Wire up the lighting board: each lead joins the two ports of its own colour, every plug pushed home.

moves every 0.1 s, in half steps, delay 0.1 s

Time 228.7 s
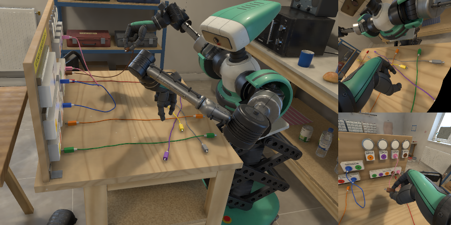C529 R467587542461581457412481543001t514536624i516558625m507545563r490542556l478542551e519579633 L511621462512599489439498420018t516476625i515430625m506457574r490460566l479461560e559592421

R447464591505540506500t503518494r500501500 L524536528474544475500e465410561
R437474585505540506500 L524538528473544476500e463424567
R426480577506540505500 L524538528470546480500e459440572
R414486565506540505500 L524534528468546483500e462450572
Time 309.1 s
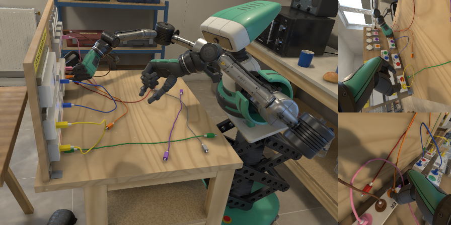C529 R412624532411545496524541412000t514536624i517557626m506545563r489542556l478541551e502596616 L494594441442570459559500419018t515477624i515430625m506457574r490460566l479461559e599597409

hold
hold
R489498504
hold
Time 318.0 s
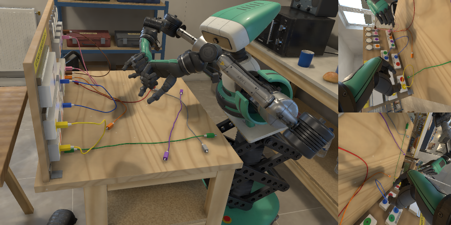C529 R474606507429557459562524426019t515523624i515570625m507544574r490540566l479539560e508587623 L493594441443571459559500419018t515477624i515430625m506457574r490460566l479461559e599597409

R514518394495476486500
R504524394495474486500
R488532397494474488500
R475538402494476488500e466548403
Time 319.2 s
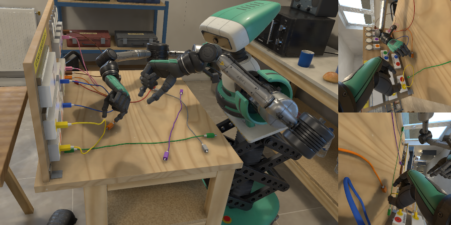C529 R463629467472567431593500463019t515523624i515570625m507544574r490540566l479539560e497608575 L493594441443571459559500419018t515477624i515430625m506457574r490460566l479461559e599597409

hold
R500498500
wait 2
R499516502498502499500t500503500i500495500
R500530503
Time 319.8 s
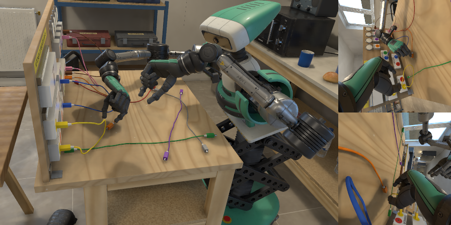C529 R463629467472567431593500462019t515523624i515570625m507544574r490540566l479539560e497608575 L493594441443571459559500419018t515477624i515430625m506457574r490460566l479461559e599597409

R499534504
R502524501t500503501i500495500
R500512500i500495500
R501506498t500503500
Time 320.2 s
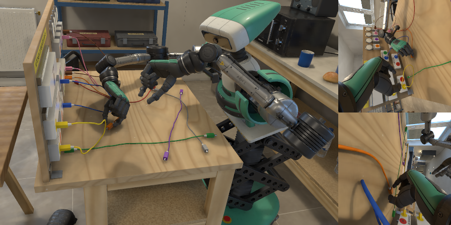C529 R463635467472567431592500462012t515527624i515564625m507544574r490540566l479539560e496611576 L493594441443571459559500419018t515477624i515430625m506457574r490460566l479461559e599597409

Rt500505500i501495500
Rt500506500i501495500
Ri501495500
Rt500505500i501495500
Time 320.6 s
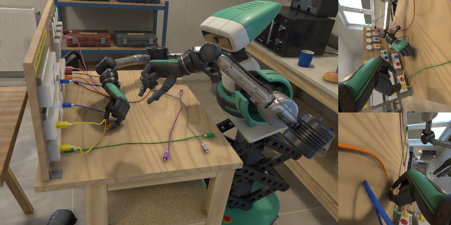C529 R463635467472567431592500462005t515531625i516559626m507544574r490540566l479539560e497612576 L493594441443571459559500419018t515477624i515430625m506457574r490460566l479461559e599597409

Rt500504499i500496499
Rt501511496i502490496m500500498r500500498l500500498
Rt502517494i503484493m500500497r500500497l501500497
Rt502518493i503483492
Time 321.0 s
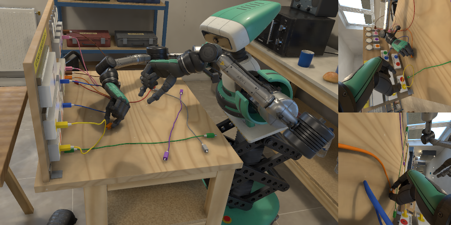C529 R463635467472567431592500462002t515533624i517557626m507544573r490540565l479539559e496612576 L493594441443571459559500419018t515477624i515430625m506457574r490460566l479461559e599597409

Ri502482493m500500497r500500497l501501497
R502494501500504500500m500500497r500500497
R502482501500506500500m500500497l500500498
R505462504500512500500m500500497r500500497l500500498e497474520
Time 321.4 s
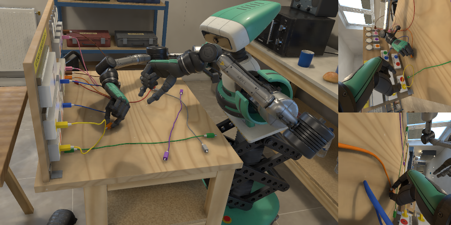C529 R463635467471567432592499461001t515534624i516556625m507544570r490540562l479540556e496612576 L493594441443571459559500419018t515477624i515430625m506457574r490460566l479461559e599597409

R514442508500518500500e497460536
R525426520500524500500m500500497r500501497l500501498
R539418535500526500500
R541418552500526500500m500500497l500501498
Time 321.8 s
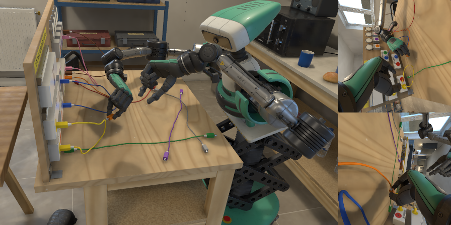C529 R466623470462567436586500449001t515534624i516556626m507544566r491540559l479540553e496602587 L493594441443571459559500419018t515477624i515430625m506457574r490460566l479461559e599597409

R537420564500524500500m500500497r499501498e514442587
R527422574500524500500e521440584
R517424579500526500500
R505426582500526500500
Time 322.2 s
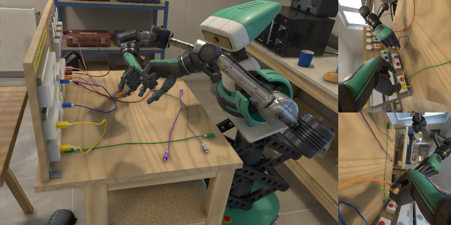C529 R472609481452567443577500436001t515534624i516556626m507544564r490541557l478541552e498593600 L493594441443571459559500419018t515477624i515430625m506457574r490460566l479461559e599597409

R491430584501524498500m500501499r500502499l500501499
R473434580501524498500e530470556
R457440578500526500500
R442446569500526500500
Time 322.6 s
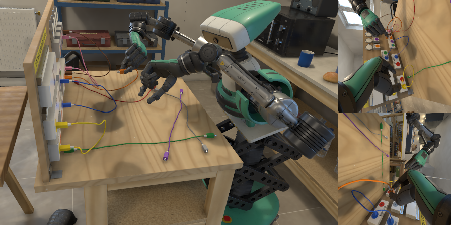C529 R470595498443567452564500423002t515534624i516556626m507545563r490543556l478542551e504586613 L493594441443571459559500419018t515477624i515430625m506457574r490460566l479461559e599597409

R426456557500526500500
R409464539501526498500
R400476521500526500500e493482469
R397486506502526501500e490482457
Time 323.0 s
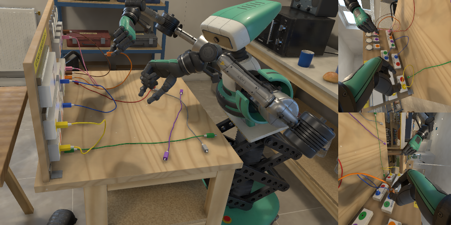C529 R453585511435567464548499412002t515534624i516556626m507545562r490543556l478542551e506583615 L493594441443571459559500419018t515477624i515430625m506457574r490460566l479461559e599597409

R396494493502524501500e487486445
R404500487502522501500e485490438
R415506482500520503500
R434508484500516503500
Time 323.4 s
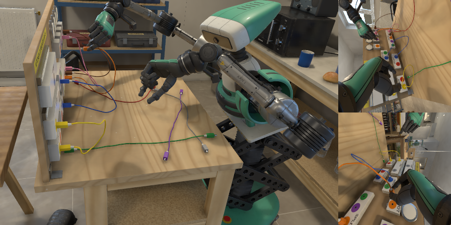C529 R435584510431568474535500406002t515534624i516556626m507545562r490543556l478542551e504581606 L493594441443571459559500419018t515477624i515430625m506457574r490460566l479461559e599597409

R457508487499512502500
R476506492
R491502495
hold
